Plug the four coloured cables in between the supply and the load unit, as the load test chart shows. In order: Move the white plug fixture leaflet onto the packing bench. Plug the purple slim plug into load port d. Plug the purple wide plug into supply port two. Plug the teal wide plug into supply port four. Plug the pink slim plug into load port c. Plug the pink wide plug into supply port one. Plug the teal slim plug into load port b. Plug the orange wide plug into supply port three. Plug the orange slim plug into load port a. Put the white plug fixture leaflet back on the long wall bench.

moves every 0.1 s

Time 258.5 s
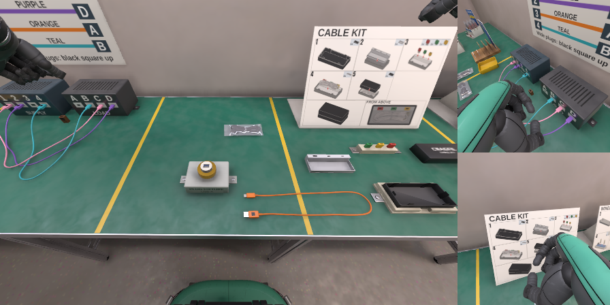C550 R579514335466590527562500578004t517533606i518561608m507544574r490540566l479539560e620517242 L391544350519590539593496465004t517467607i518439607m506457574r490460566l478461559e375534249 E500535

L528464484500519501500
L528464484501519501500
L528464485501519501500e499490498
L528464485501519501500e500490500
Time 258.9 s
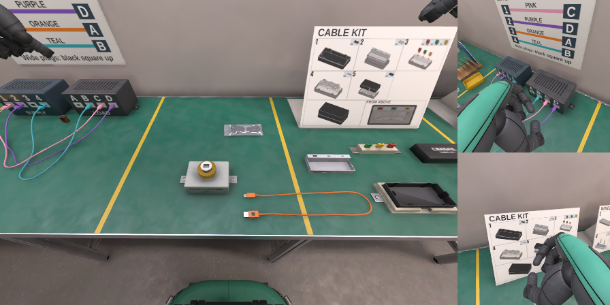C550 R579514335466590527562500578004t517533606i518561608m507544574r490540566l479539560e620517242 L403529343527590534581498441004t517467607i518439607m506457574r490460566l478461559e374530247 E500535

L528465485501519500500e501491502
L525468486501517500500
L521473488500514501500
L515480492500510500500
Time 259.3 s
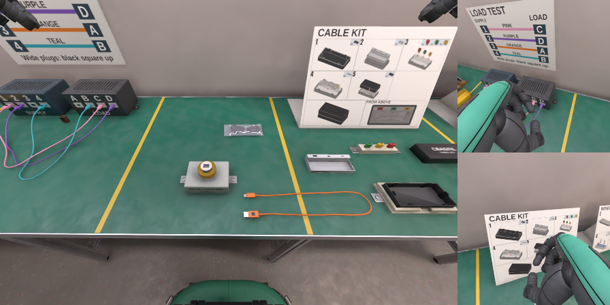C550 R579514335466590527562500578004t517533606i518561608m507544574r490540566l479539560e620517242 L414517337533590528565500424004t517467607i518439607m506457574r490460566l478461559e375527249 E500535

L510488495500507500500
L504494497
hold
hold
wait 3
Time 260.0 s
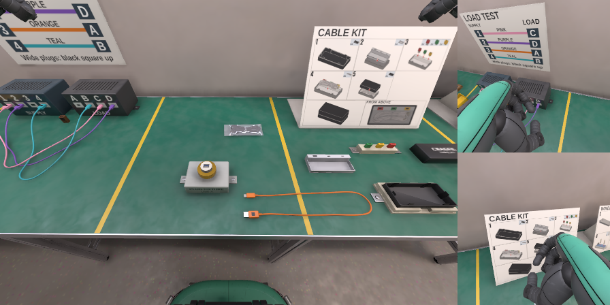C550 R579514335466590527562500578004t517533606i518561608m507544574r490540566l479539560e620517242 L415514336534590527562500422004t517467607i518439607m506457574r490460566l478461559e375526250 E500535

B498502500
B494506500
B490512500
B486517500
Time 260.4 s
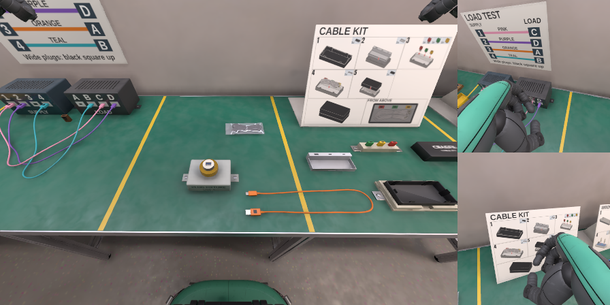C550 R579515335466590527562500578004t517533606i518561608m507544574r490540566l479539560e619517242 L415514336534590527562500422004t517467607i518439607m506457574r490460566l478461559e375526250 E500535

L498499498 B482521501
B478525501
B475529500
B472533500
